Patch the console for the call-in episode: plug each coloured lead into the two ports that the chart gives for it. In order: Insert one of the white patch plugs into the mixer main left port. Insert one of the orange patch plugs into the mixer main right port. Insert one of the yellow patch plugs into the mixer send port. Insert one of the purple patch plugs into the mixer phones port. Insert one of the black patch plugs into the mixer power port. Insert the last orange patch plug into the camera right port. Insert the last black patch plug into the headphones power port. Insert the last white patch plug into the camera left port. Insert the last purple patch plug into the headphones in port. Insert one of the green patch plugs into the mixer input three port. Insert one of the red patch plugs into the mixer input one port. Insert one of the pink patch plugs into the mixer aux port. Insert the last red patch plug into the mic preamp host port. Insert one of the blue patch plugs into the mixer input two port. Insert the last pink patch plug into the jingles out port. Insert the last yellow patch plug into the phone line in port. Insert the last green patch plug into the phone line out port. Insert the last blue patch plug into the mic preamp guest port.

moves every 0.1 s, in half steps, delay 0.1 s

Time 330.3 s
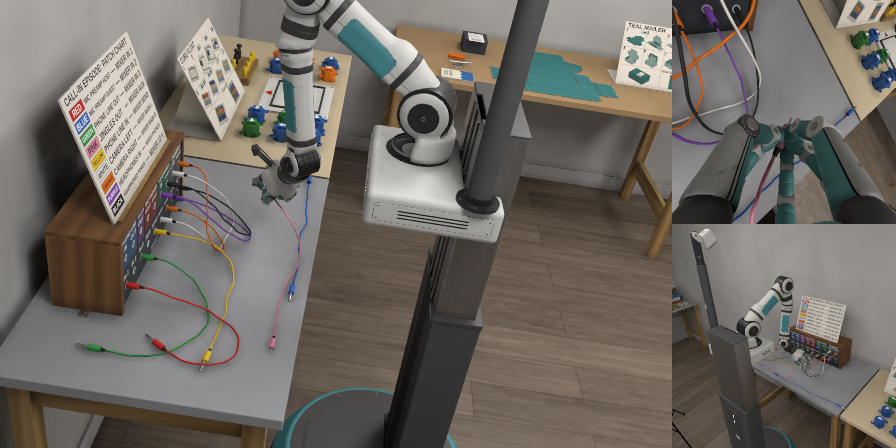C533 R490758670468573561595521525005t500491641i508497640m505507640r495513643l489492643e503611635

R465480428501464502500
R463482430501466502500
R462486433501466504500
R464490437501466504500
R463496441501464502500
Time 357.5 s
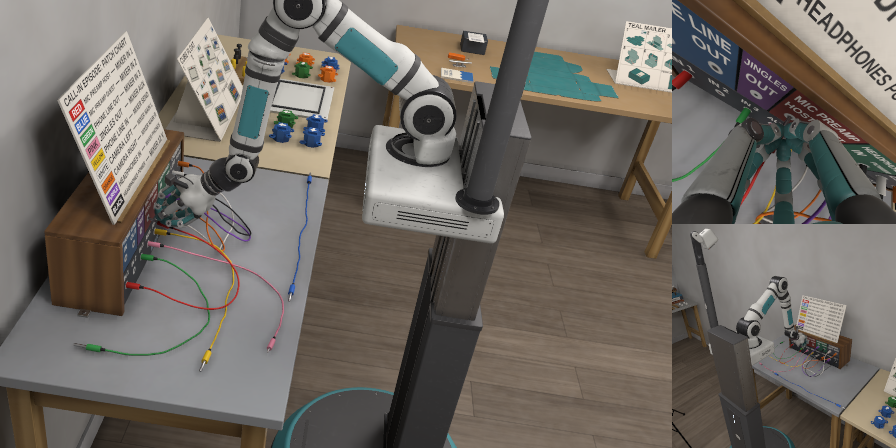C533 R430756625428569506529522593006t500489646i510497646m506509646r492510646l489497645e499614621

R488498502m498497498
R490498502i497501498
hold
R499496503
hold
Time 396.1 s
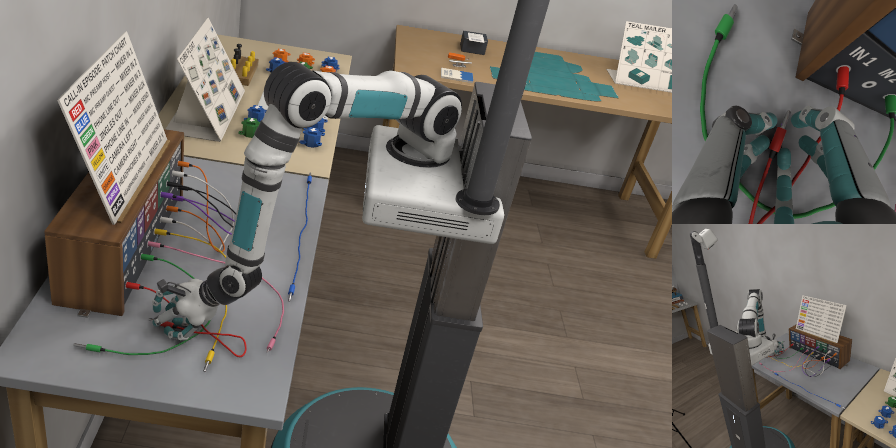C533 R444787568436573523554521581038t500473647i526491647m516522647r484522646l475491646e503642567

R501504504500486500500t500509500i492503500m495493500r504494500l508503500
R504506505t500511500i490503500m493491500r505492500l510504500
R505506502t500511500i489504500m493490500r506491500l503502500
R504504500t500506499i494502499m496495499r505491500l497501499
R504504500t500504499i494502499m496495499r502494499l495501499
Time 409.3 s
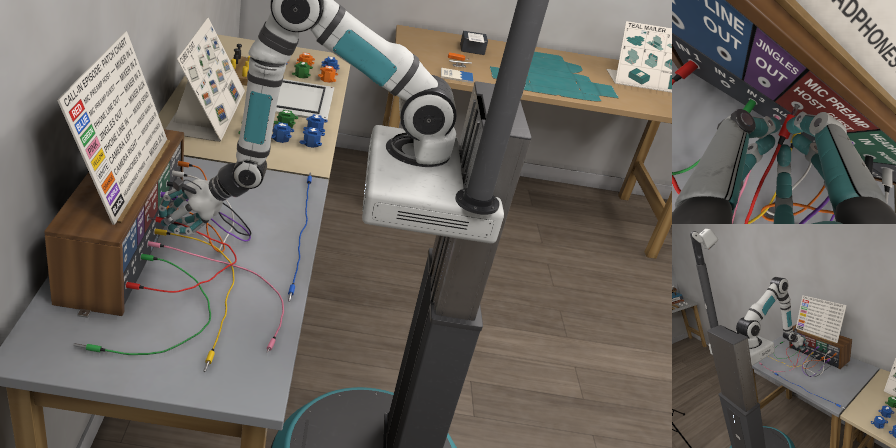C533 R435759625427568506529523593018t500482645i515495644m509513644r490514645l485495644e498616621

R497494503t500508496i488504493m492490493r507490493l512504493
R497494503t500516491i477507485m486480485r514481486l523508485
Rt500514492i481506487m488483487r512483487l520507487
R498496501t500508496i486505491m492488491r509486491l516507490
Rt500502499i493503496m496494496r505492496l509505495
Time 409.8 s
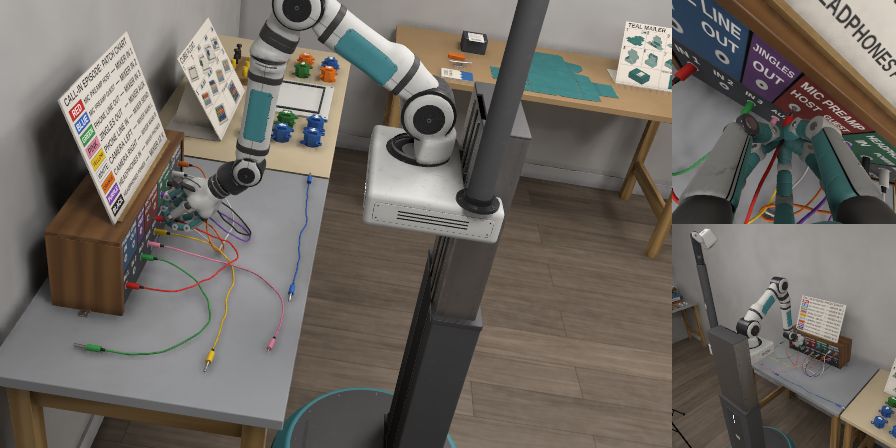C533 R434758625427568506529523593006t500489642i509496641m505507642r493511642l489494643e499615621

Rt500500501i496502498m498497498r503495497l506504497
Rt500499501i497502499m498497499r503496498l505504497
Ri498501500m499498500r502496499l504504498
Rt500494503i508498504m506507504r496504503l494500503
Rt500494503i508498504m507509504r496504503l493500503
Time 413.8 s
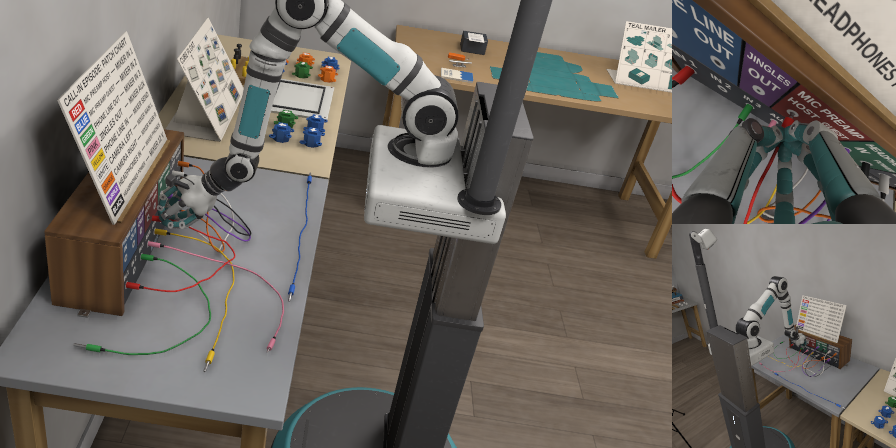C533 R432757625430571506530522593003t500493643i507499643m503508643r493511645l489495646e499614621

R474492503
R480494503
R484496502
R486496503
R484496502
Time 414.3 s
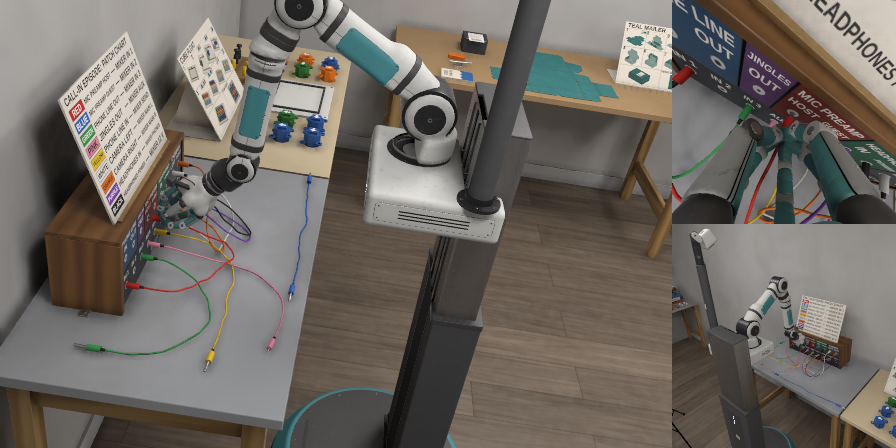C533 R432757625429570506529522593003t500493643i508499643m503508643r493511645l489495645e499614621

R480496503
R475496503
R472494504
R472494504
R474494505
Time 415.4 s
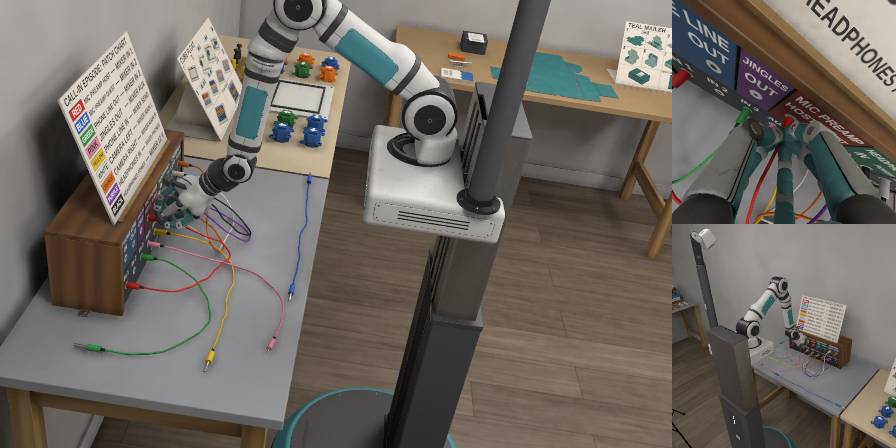C533 R430757625429570506529522593003t500493643i508499643m503508643r493511645l489495646e499615621

R476494505
R478494504
R480494503
hold
hold
R488494502t500513490i478506482m489481483r516476479l526510479
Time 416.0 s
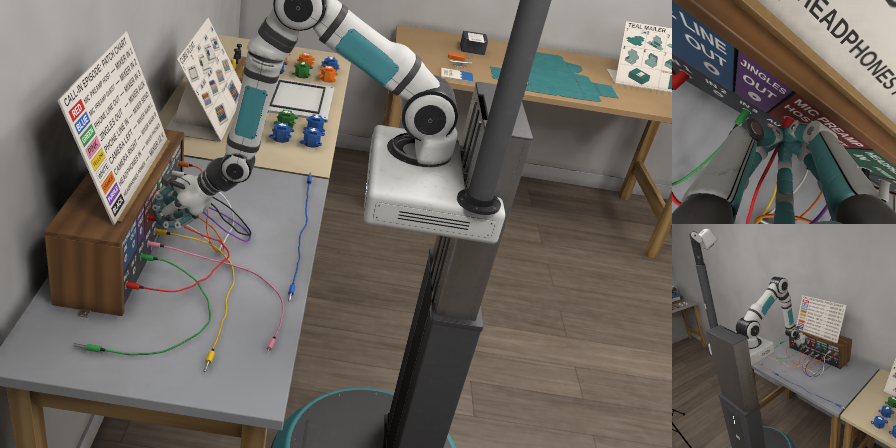C533 R429757626429570506529522593003t500493643i508499643m503508643r493511645l489495646e499615621

R496494501t500500497i493501493m498493494r506489490l511505490
R498494501t500486502i511495501m509509502r495505499l492499499
R498494501t500484503i518493503m512514504r490511501l485497501
R503494501t500484504m511514505r490512502l484497502
R507498502500500500500r491510502l487497502
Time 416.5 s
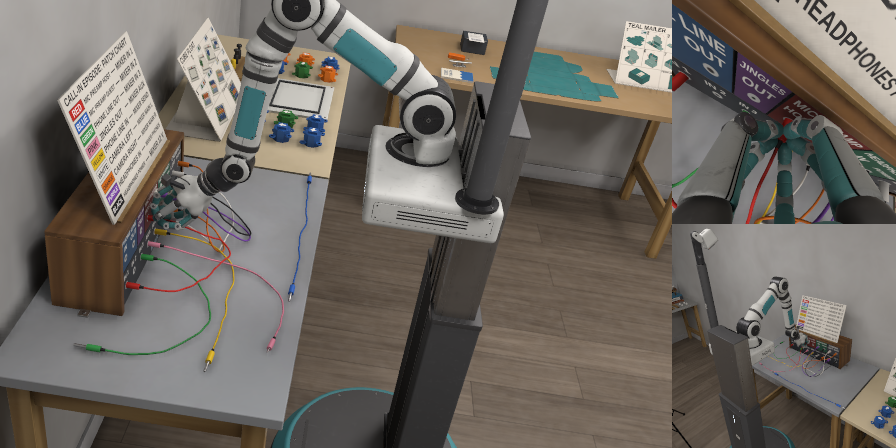C533 R428757626428569506529522593025t500479645i518494645m511516645r488517645l480493645e499615621

R507500502i506498501r497504501l495499501
R505500502499500498500i504499501r500500501l500500501
R507500502i504499501r501498500l502500500
R509500501
R511500500i501500501
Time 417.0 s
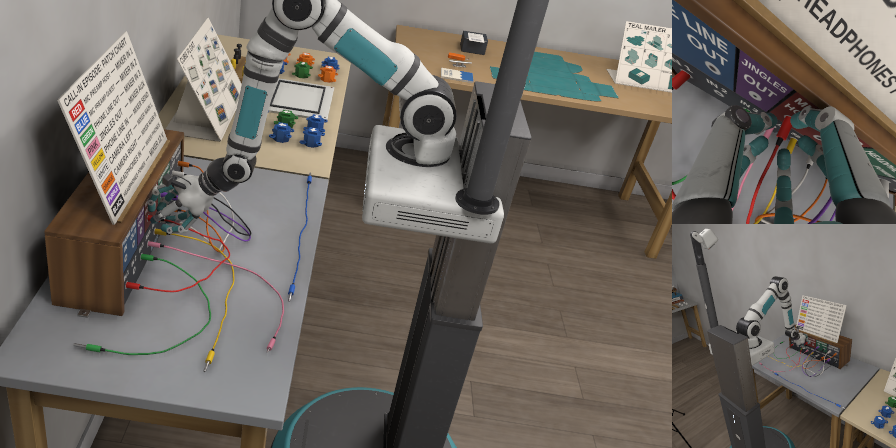C533 R430757626429570506529522593039t500473646i526491646m516522647r483523647l473491647e499614621

R509500501499500498500i499500500
R507500502
R503498503
hold
hold
R511486500
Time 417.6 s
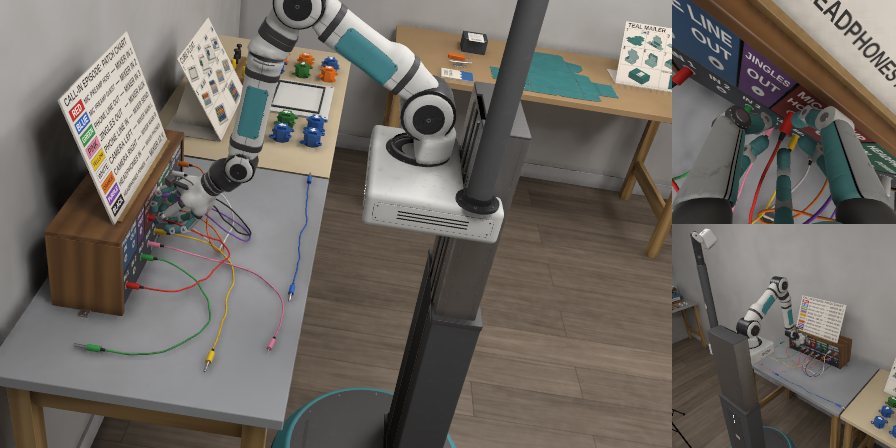C533 R431758625429571506530522593039t500473646i527491647m516522647r483522647l474491646e499614621

R523472500
R540464500500494500500
R554466501500488500500
R564478506500478500500
R567494509500470500500
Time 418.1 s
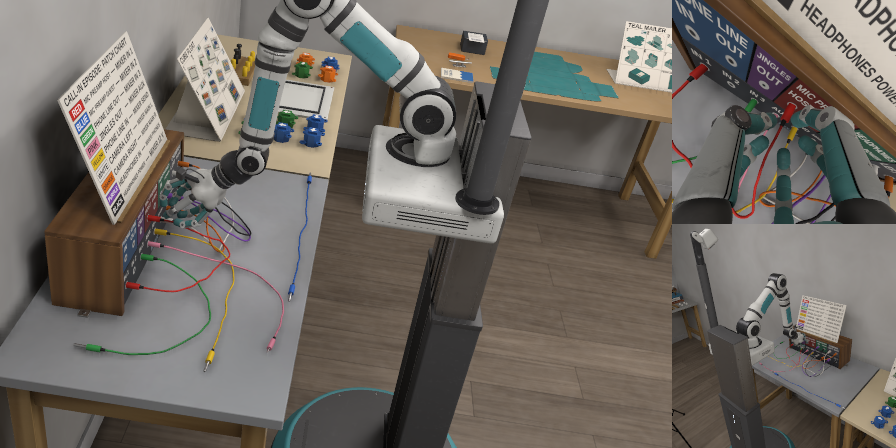C533 R439751625429571503526522594039t500473646i527491647m516522647r483522647l474491646e504607622

R567510509500464500500
R567518509500462500500
R567522509500462500500
R566522510498462501500
R566522510498460501500
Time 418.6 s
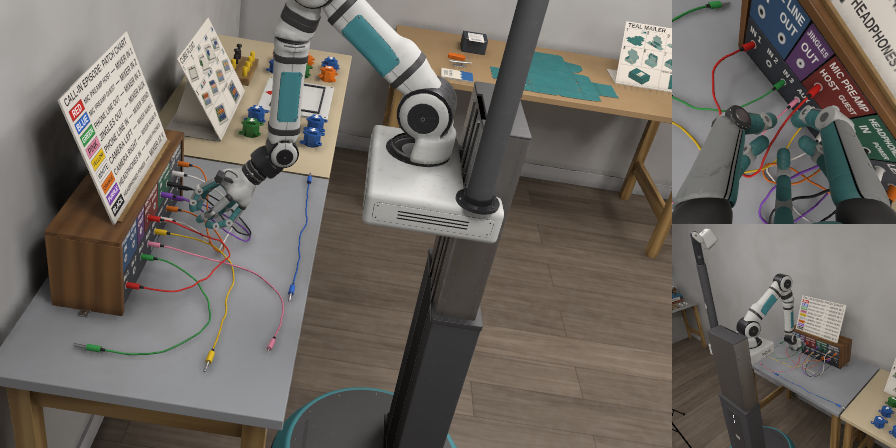C533 R458754626432571479492521597039t500473646i527491647m516522647r483522647l474491646e507609640

R566522510500460500500
R566522510500462500500
R565522508500462500500
R563522509499460498500
R563520509499460498500
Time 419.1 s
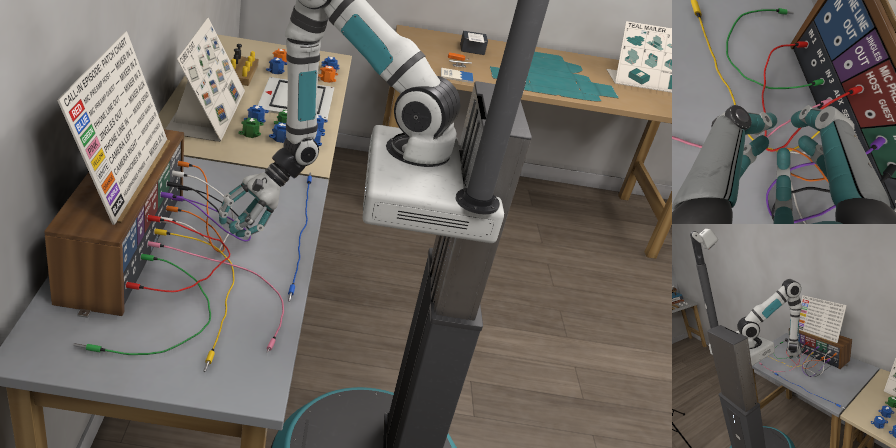C533 R475760628444570456458521588039t500473646i527491647m516522647r483522647l474491646e510615657

R565522508500462500500
R565522508500462500500
R565522508499462498500
R563522509499460498500
R564522506500460500500
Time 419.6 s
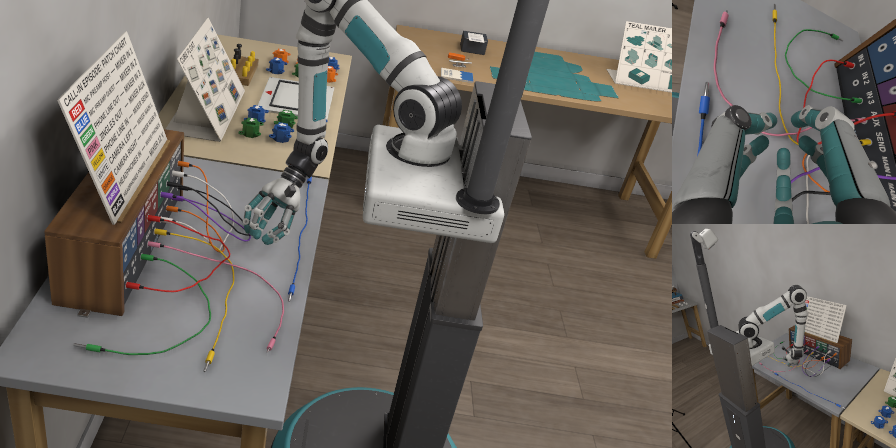C533 R491766630461570441433522571039t500473646i527491647m516522647r483522647l474491646e514620668

R562520507502462499500
R560520506502464499500
R553518506502466499500
R548516503499470498500
R540514504499476498500
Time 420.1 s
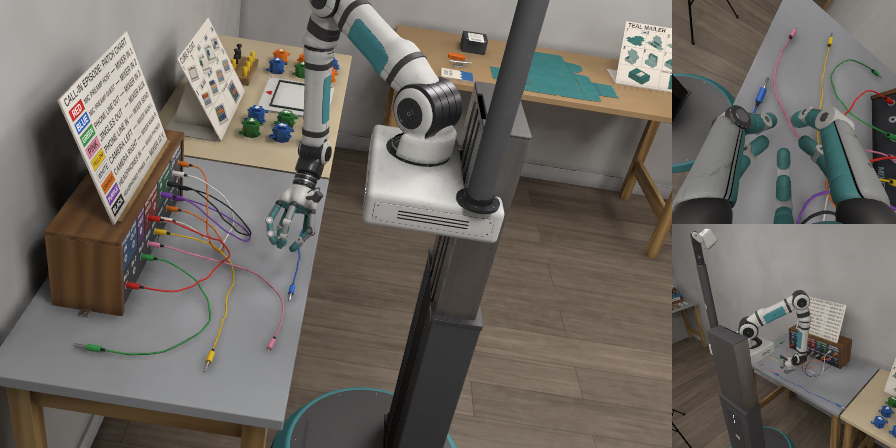C533 R509772631484571431412521542039t500473646i527491647m516522647r483522647l474491646e518627676

R531510503500482500500
R524506502502486499500
R513502501502492499500
hold
hold
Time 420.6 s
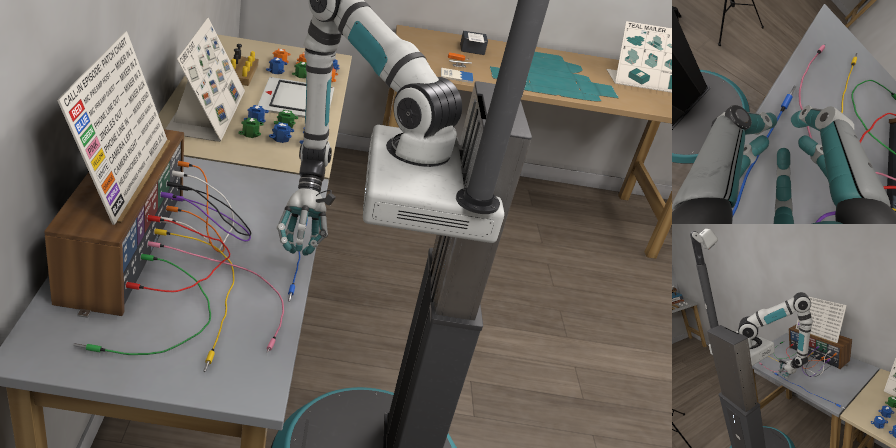C533 R515774632494571430407521530039t500473646i527491647m516522647r483522647l474491646e518628677

hold
hold
R501500497
R502500495
hold
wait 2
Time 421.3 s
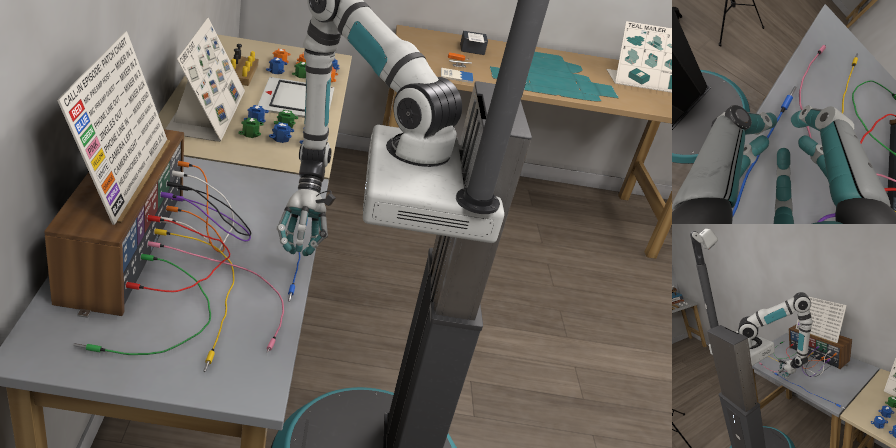C533 R515774632494571430407522530039t500473646i527491647m516522647r483522647l474491646e518628677

R500500487
R498500473
R498500460502502499500
R499502451
R498502443503504501500
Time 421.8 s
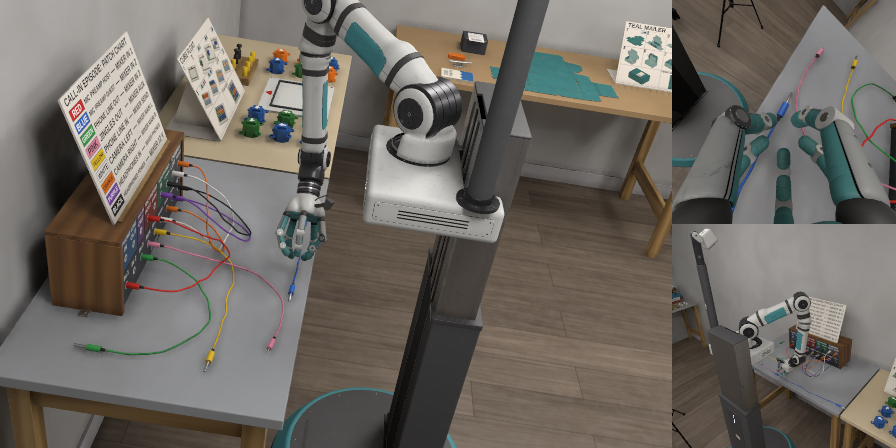C533 R514775625494571430407522531039t500473646i527491647m516522647r483522647l474491646e515628674

R496504437503504501500
R496506442503504501500
R498512449502502499500
R501518468502502499500
R503524484
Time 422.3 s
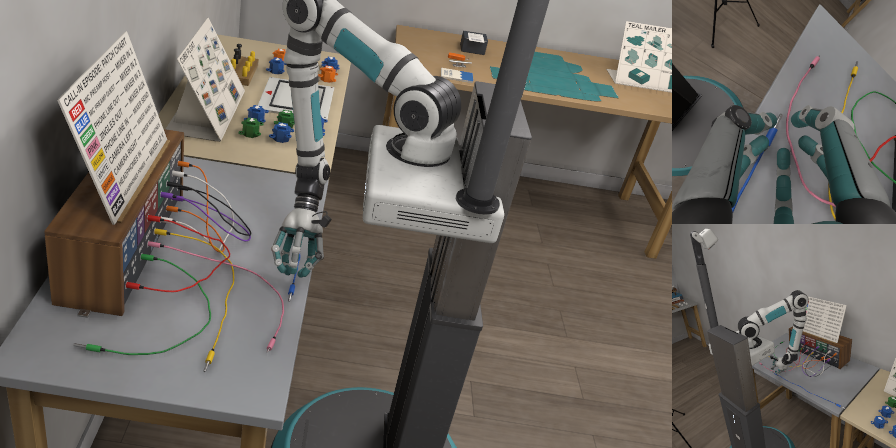C533 R513778610492573432408521534039t500473646i527491647m516522647r483522647l474491646e504632662

R502528495
R502530499
R501526502
R503522501
R502516499
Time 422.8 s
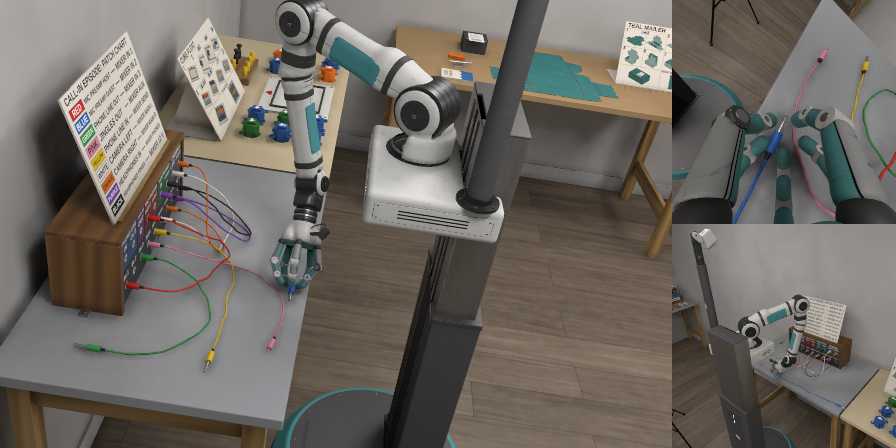C533 R513785610492573432408521534039t500473646i527491647m516522647r483522647l474491646e501640663

R502510499
hold
hold
hold
R501502504t500503500i496502500m498497500r502498500l503501500
R502506506t500507500i493503500m496494500r504495500l506502500
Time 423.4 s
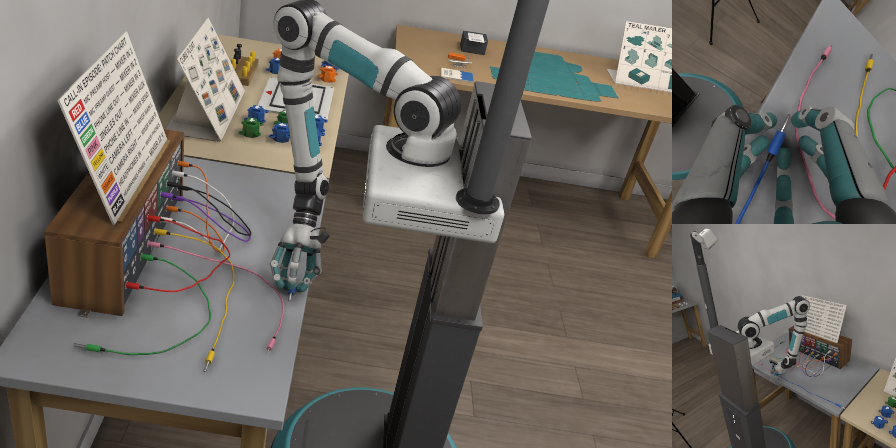C533 R513787610492573432408521534037t500473646i526491647m516522647r485521646l475491646e501642664

R502506506t500510500i490503500m494491500r505492500l509504500
R501504504t500511500i489504500m493490500r505491501l509504501
R501504504t500509500i491503499m496494499r504492500l500502500
R503504503t500503497i493502495m496494495r503494495l506504495
R503504503t500508493i485505488m491487488r508485488l515509488
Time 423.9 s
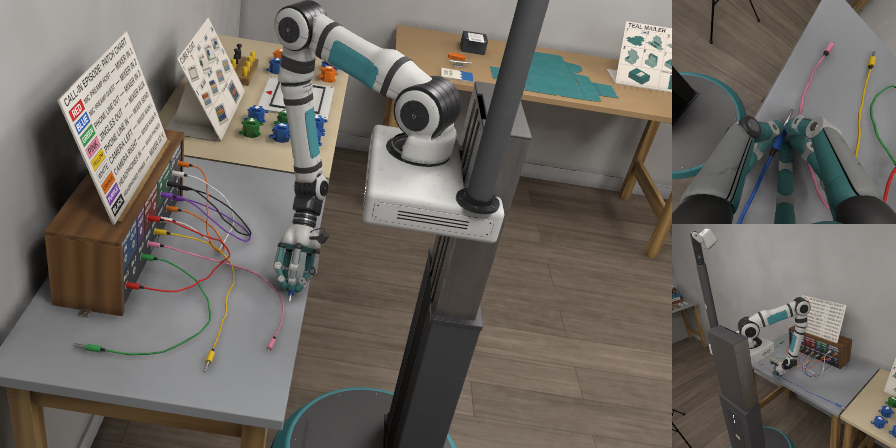C533 R513788611492573432408521534015t500486647i514496647m509512647r492515648l483491647e501643665

Rt500514487i478507480m486480480r513478479l525512480
R503500501t500515489i479507482m486481482r512477480l524513481
Rt500510494i484506489m491487489r509480486l518512487
Rt500510494i484506489m491486489r509480486l519512487
Rt500511493i483506488m490485488r510479485l519513486
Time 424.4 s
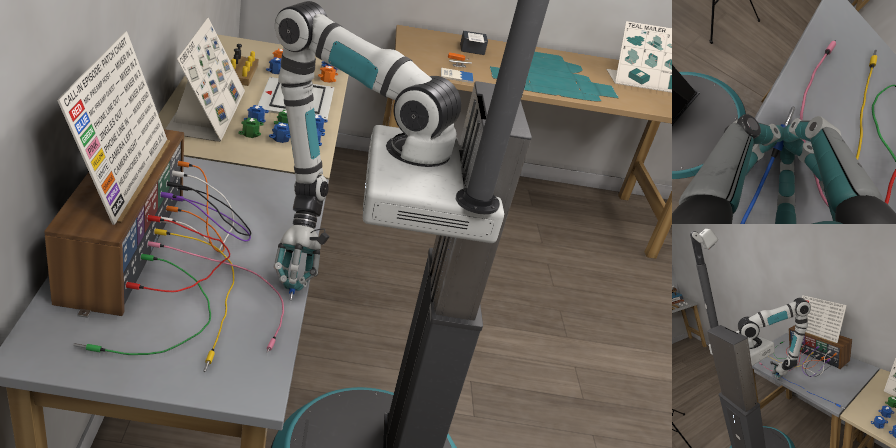C533 R513789612492573432408521534005t500490642i508497641m504507641r496514643l489491643e502643665

Ri482506487m489484487r510478484l520513485
Rt500512491i481507485m489484485r511477482l521513483
Rt500513491i480507484m488483484l522514482
Rr511477481
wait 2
R502496499t500510493i483506487m490486487r510480484l520511485
R502494499t500500499i496502496m498497497r503491494l507506494
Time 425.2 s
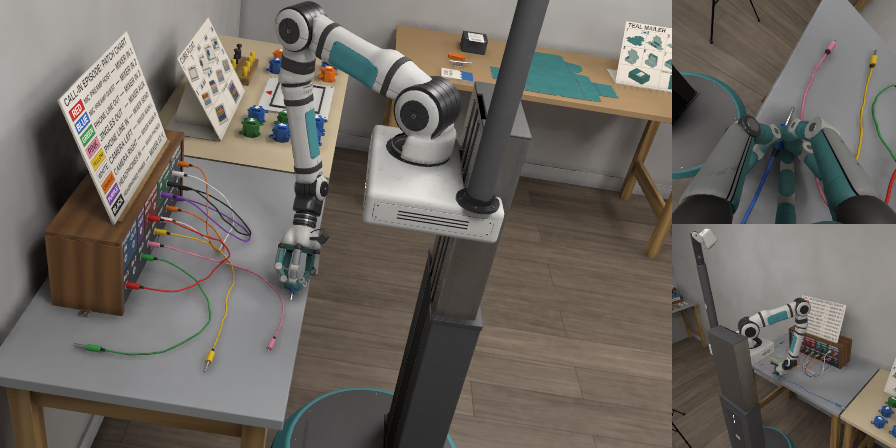C533 R513789612492573432408521534005t500490642i508497641m504506641r496513643l489491643e502643665

R502494499t500487504i512497504m508511504r493505502l492501502
R501494497t500483505i518495506m512516506r489510504l486499504
R501494497i516496505r489509503l485499504
R501494497r489507502l486500503
R501496497r494503501l494501501
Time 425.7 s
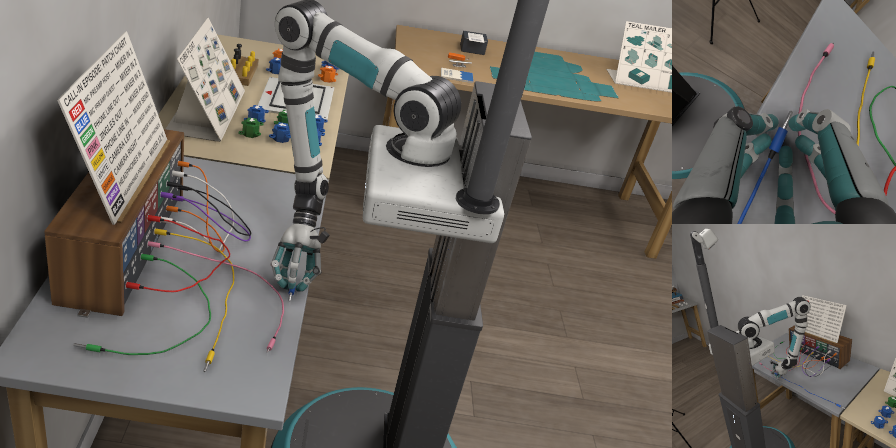C533 R513787611492573432408521534034t500474646i523492646m514520646r487521646l477490646e502642665

R501498497r495502501l495501501
R501498497l496501501
hold
R501500497l497501501
hold
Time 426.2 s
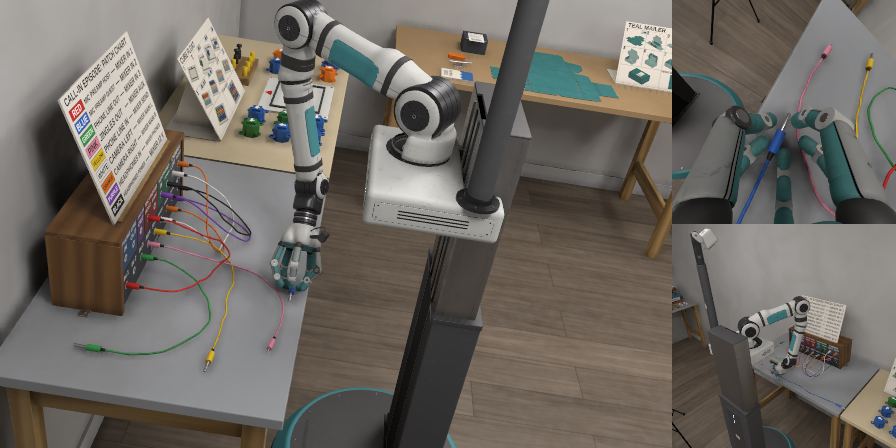C533 R513787610492573432408521534039t500473647i526492647m516522647r483522646l473491646e501641664

Rl498501501
Rr498501501
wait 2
R503504501t500504500i497501500m498497500r501498501l502501501
R502506506t500507500i493502500m496494500r504495500l506502500
R502508506t500510500i490503500m494491500r505493500l509503500
R501508504t500511500i489504500m493490500r506491500l510504500
R503506503t500507500i490503500r506491501l505503501
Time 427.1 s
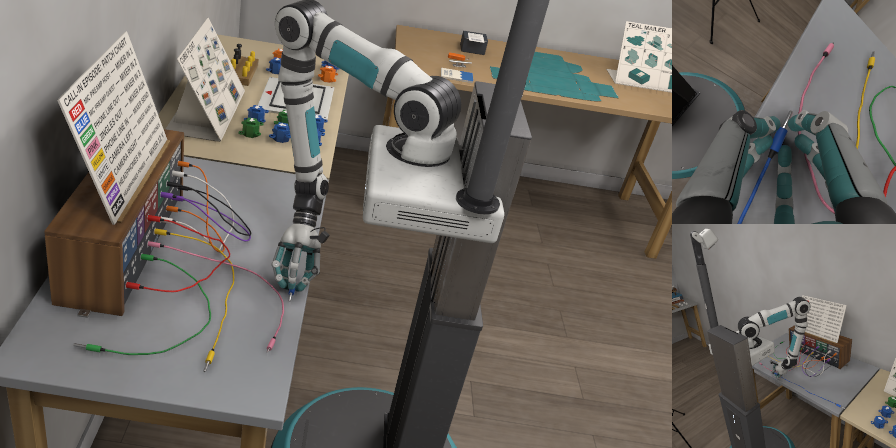C533 R513788611492573432408521534022t500482647i518494647m511515647r490517646l482492647e502642665

R503506503t500506499i494502499r501495500l497501500
Rt500504499i496501499m497496499r501493499
R503504501t500503499i496501498m497496498r500493497l504505498
R503504501t500508495i488504493m492489492r506486492l513509494
Rt500514490i479507485m487482484r511479484l522512487
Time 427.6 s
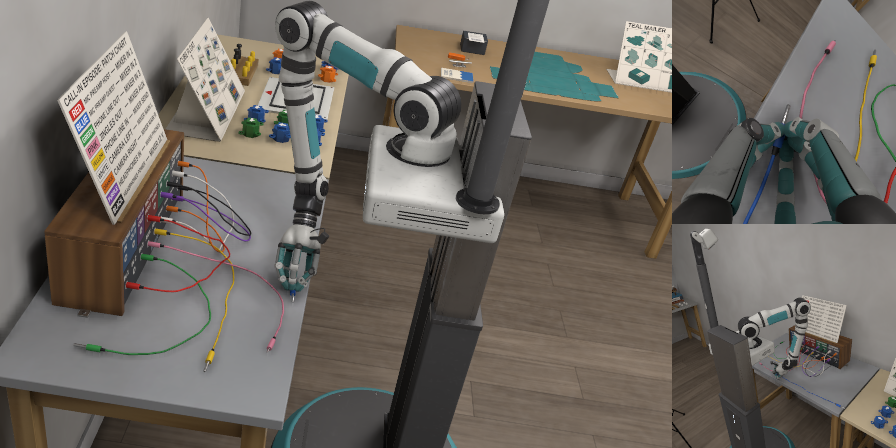C533 R513789612492573432408521534009t500489646i511496646m507509646r495514647l486491646e502643666

Rt500516489i477508482m486480482r513476481l524514483
Rt500510494i485505489m491487490r508481488l515511490
Rt500511494i483506488m490486489r508479486l517511488
Rt500511493i482506487m490485488r509478485l518512487
hold
Ri483506488m490486488r509479486l517512488
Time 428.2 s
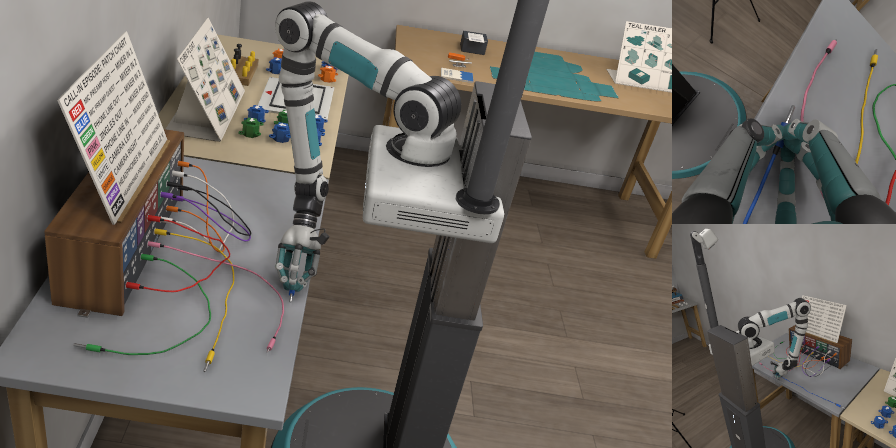C533 R513789612492573432408521534004t500491644i509497644m504507644r496514646l489491645e502644666

Rt500510493m491487489r508479486l516512488
Rt500510494l516512489
Ri484505489r508479487
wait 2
R502494499m491487490r508480487
R502490499t500509494l515512489
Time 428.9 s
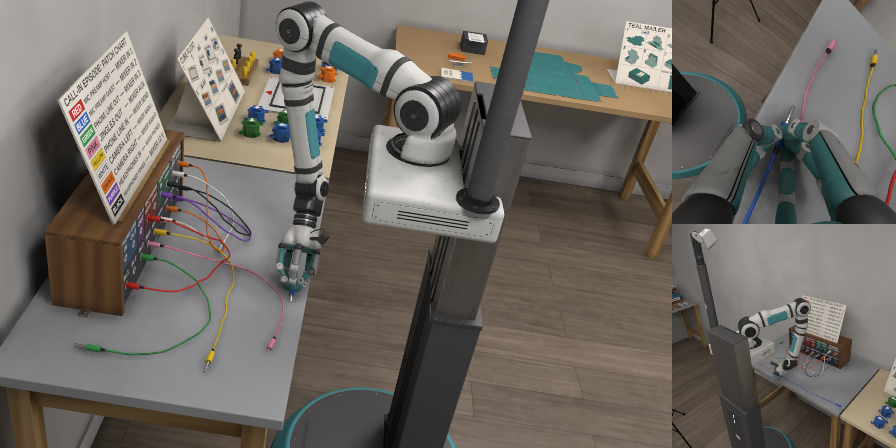C533 R513789612492573432408521534005t500491644i509497644m504507644r496514646l488491645e502643666

R502484499m492488490r507480487
R502480499i485505489
R497472499500502500500i485505490r507480488l514512490
R495466498500506500500
R493462494500508500500r507480487l515512489
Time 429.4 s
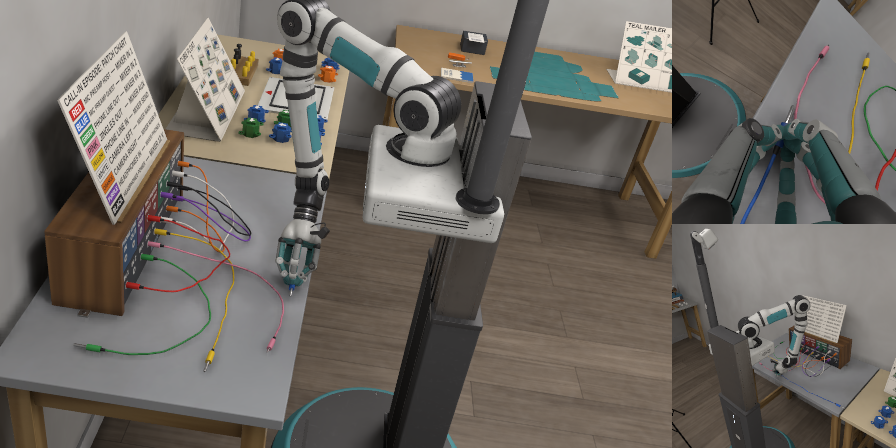C533 R512783612490573433409521536005t500491644i509497644m504507644r496514646l488491645e503637664

R493462492500510500500
R496474495l515513489
hold
R500498500498500501500
hold
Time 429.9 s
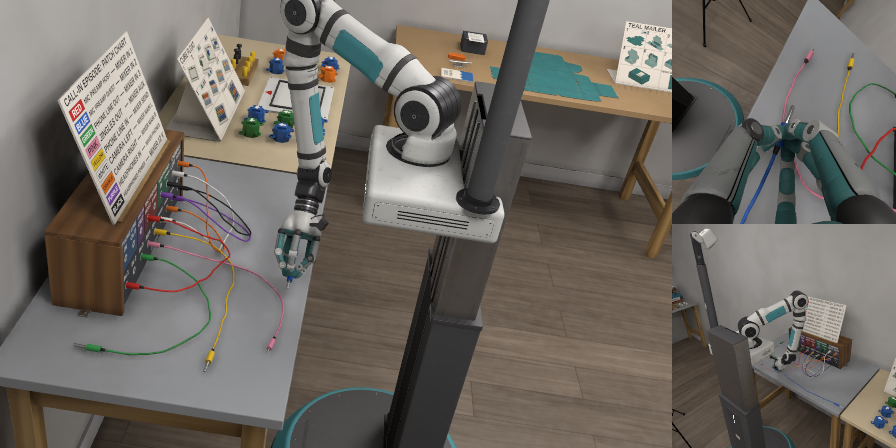C533 R511778611487573433411521540005t500491644i509497644m504507644r496514646l488492645e504632663

R499498498t500511493i483506488m491486489r508478486l516514488
R488494492500504500500t500512492i481506486m490485487r509477484l518514486
R473490480498510501500
R458484468499514503500
R447480462499518503500l518515486
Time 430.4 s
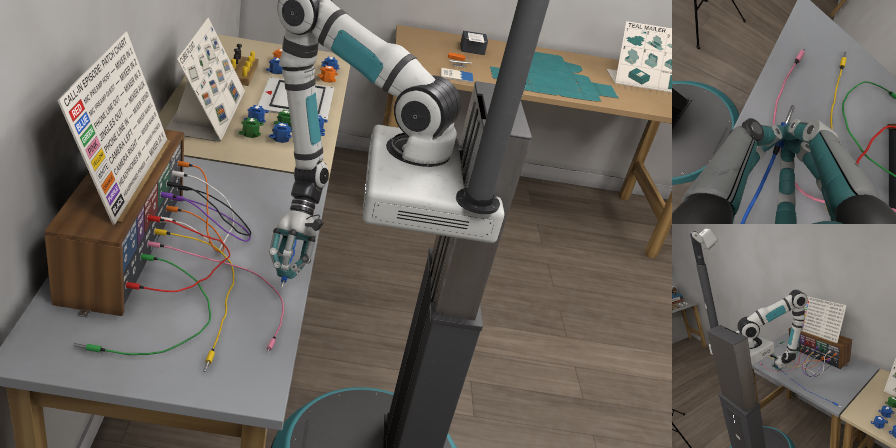C533 R505776607483572433413521545004t500492644i509497644m504506644r496514646l488492645e501630657

R439478456496522501500
R432476455496528501500t500514490i478507483m488482484r511474481l521516483
R432476461496532501500t500516489i475508480m486480481r513472478l523517480
R438478470498536501500t500518487i473509477m485478478r514470475l526518477
R446482480499536503500
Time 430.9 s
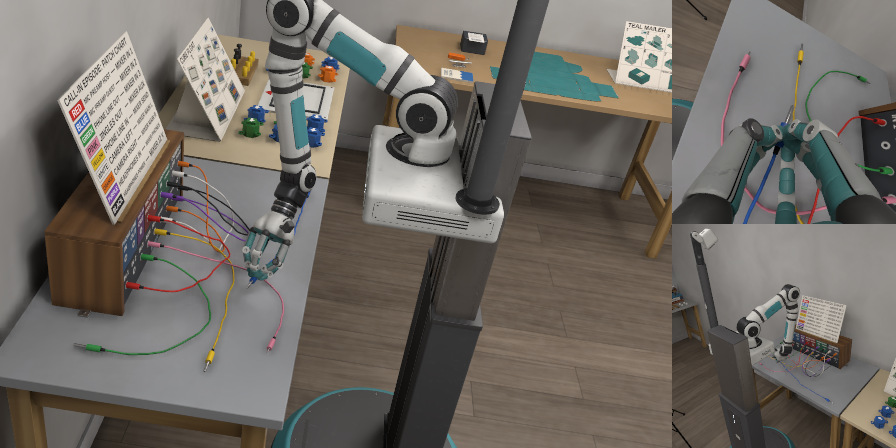C533 R487770596466571438428522565003t500492643i508498644m504506644r496514646l489492645e496625639

R451484484499536503500t500515489i476508481m486480481r512472478l522517481
R455486489499536503500r512473479
R456486491500536500500
R459488494500534500500r512472478
R459488494501534502500
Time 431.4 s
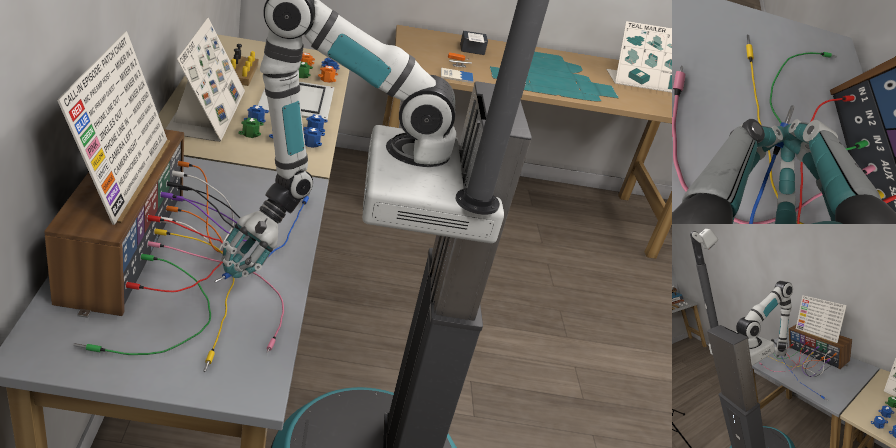C533 R475767593450571451450522583003t500493643i509498644m504506644r496514646l489492645e495622627

R460490496501536502500
R461492498500536500500
R461496499500534500500
R461496499500534500500
R462498501502536499500
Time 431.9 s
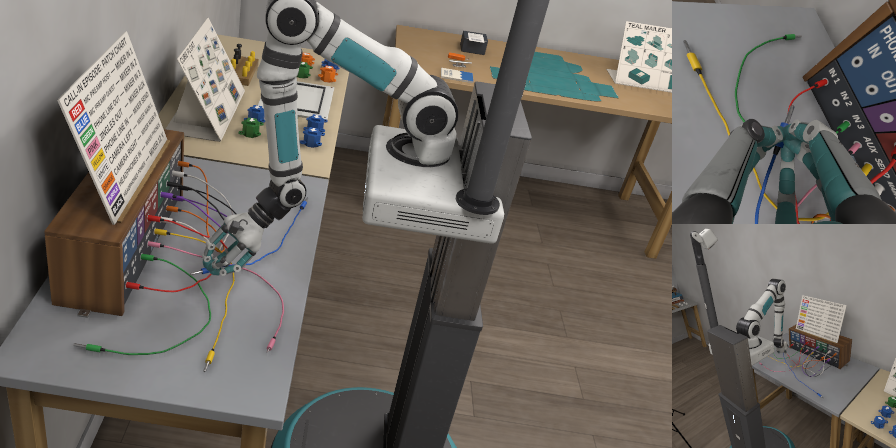C533 R463766593437571469478522595003t500493643i509498644m504506644r496514646l489492645e496620614

R460500502502536499500
R463502503500536500500l522518482
R462504506499534498500
R462506508501534497500
R460510508501534497500l522518481
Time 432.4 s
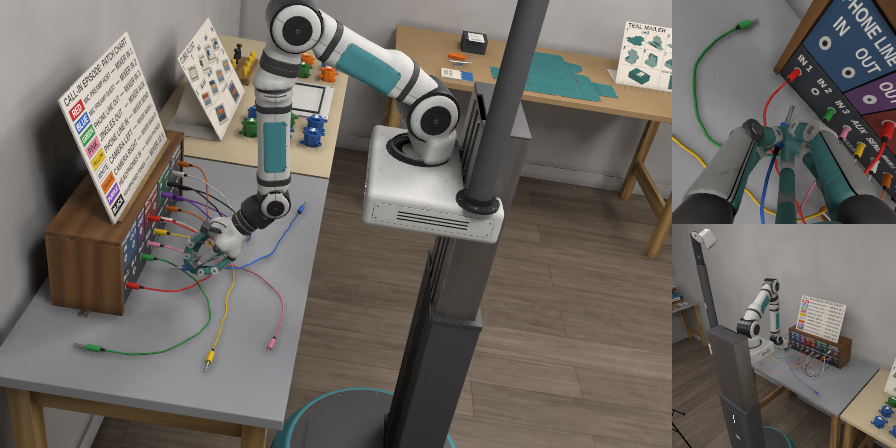C533 R451767594431572493513522597003t500493643i509498644m504507644r496514646l489492645e498620600

R456514508501534497500
R452518507499532498500
R450524508500526500500
R452530509502518499500
R460526506500510500500
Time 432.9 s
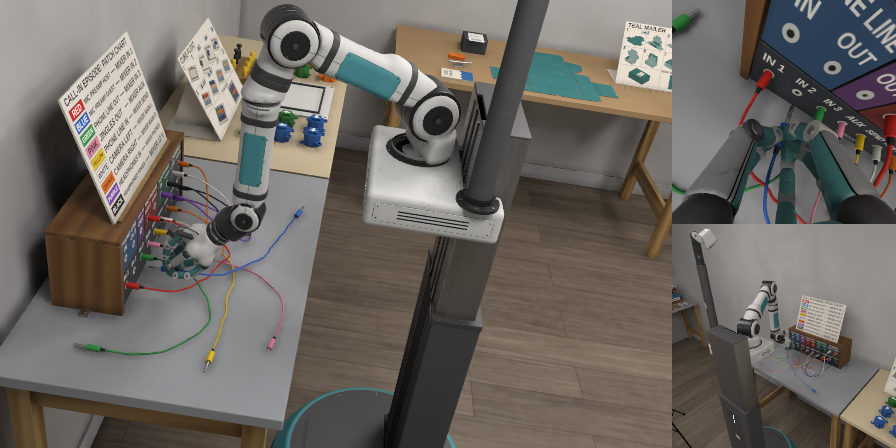C533 R438773597433573511537521590003t500493643i509498644m504507644r496514646l489492645e496627595

R472520504
R488510502t500514491i477507482m487481483r512473480l521518482
R499502503t500510493i481506486m490485487r509477484l516517486
hold
Ri481506487l516517487
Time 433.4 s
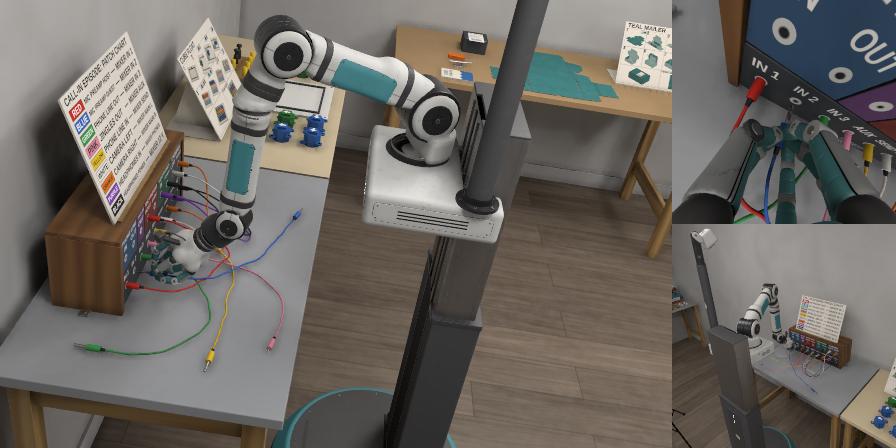C533 R434777597433573511539522590004t500492643i509498644m504507644r496514646l489492645e494630595

Rt500507496i486504491m493489492r506480488l511515491
Rt500508495i485504490m492488491r507479487l513515490
R501496504t500509495i483505489m491487490r507478486l514516489
Rt500510494i482505488m491486489r508477485l515516488
Rt500511493i481506487m490485488r509476484l516517487
Rt500511492i480506486m490484487r509476483l517517486
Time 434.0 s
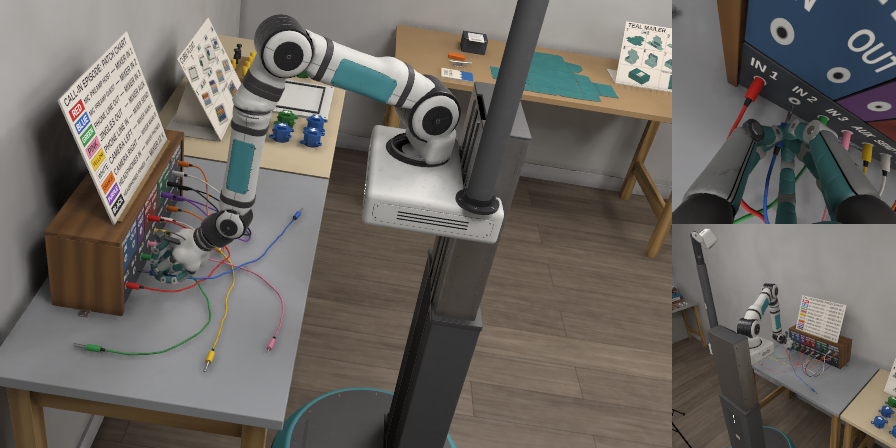C533 R434776597433573511539522590004t500492644i509498645m504507644r496515646l488492645e494630595

hold
hold
R498500501501502502500
R494500500501504504500
R492500501501502504500
R493498503
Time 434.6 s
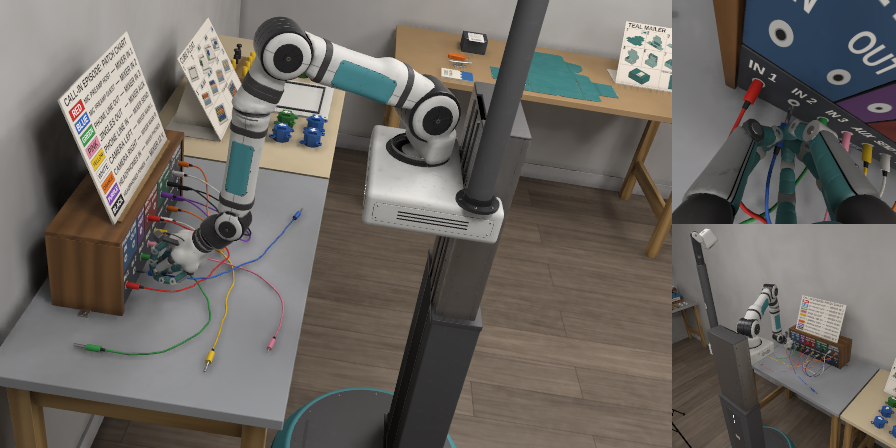C533 R432777597432572513540522589004t500492643i509498645m504507644r496514646l488492645e494631595

R491498503
R488498502
R488498502
R488496502
hold
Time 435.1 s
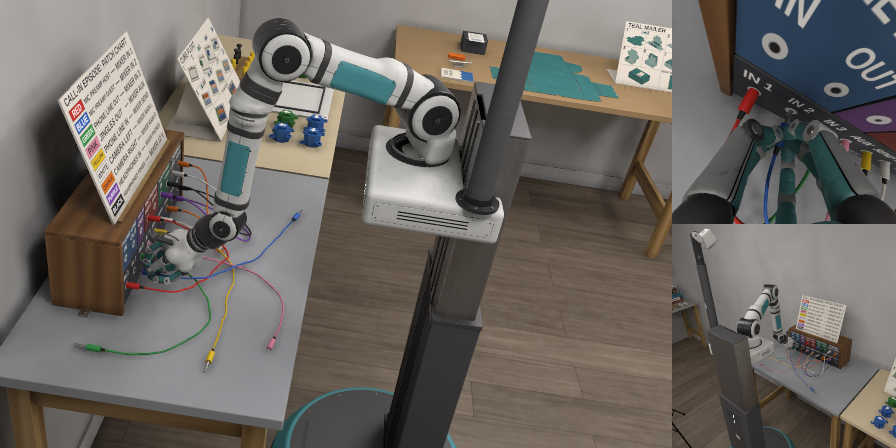C533 R429777597432572513540521589004t500493643i509498645m504507644r496515646l488493645e493632595

Rt500512492i479506484m489483485r510475482l518518484
R499498503t500514491i476507482m487481483r512472479l521519482
Rt500516489i474508479m486479480r514470476l524519479
Rt500513491i479506484m488482484r513476482l521512484
Rt500504497i492502495m496494495r504491495l507505495
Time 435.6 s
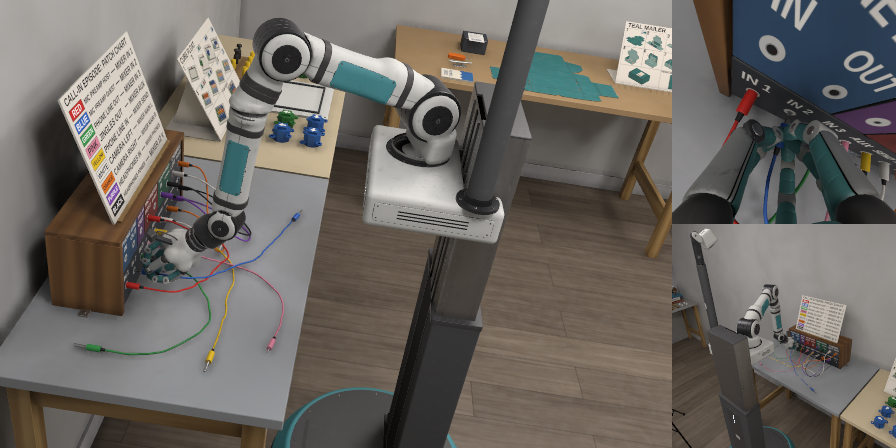C533 R429777598432572513540521589004t500493643i509498644m504507644r496515646l489492645e493632596

Rt500499500i500499500m500501500r499500500l499500500
Rt500499500i501500500r499500500
Rt500499500m501501500r500500499l499500500
Ri500500499r500499499
Rt500498499i501499499m502502500r499501499l498500499
Rt500492501i506497500m506506501r495502500l493500500
Rt500487502i510496501m509510502r493504500l488499500
